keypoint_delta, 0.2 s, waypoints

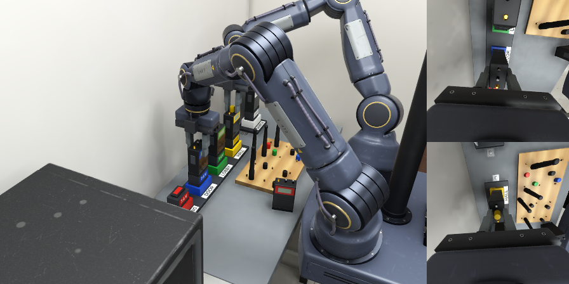R 64 591 1184, 0 100 0, 90 0 -45, 23. L -39 620 979, 0 100 0, 90 0 -44, 35. Base. Camera 763, 0 52 86, 100 -1 0

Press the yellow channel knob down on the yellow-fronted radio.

R497480501501499500501499500 L499500500471500515531500486 B500500500
